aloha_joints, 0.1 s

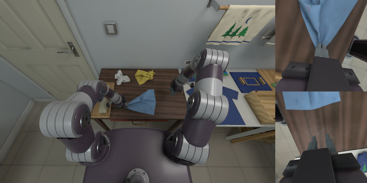R joints 16 39 23 89 19 32 -121, 464 -265 904, 1 18 -98, 100 -2 0, 30. L joints -1 17 91 50 58 29 -133, 396 89 808, 7 -42 -91, -99 -16 0, 2. Torso joints 758. Base. Head 0 57. Camera 13 -1 1620, 54 0 -84, 0 -100 0
[-0.021, 0.299, 1.587, 0.879, 1.011, 0.511, -2.321, 0.02, 0.279, 0.685, 0.402, 1.557, 0.327, 0.561, -2.114, 0.32, 0.758, 0.000, 0.000, 0.000, 0.002, 1.001]

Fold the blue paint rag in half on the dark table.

[-0.021, 0.299, 1.587, 0.879, 1.011, 0.512, -2.322, 0.00, 0.276, 0.678, 0.414, 1.569, 0.350, 0.551, -2.133, 0.32, 0.757, 0.000, 0.000, 0.000, 0.003, 1.001]
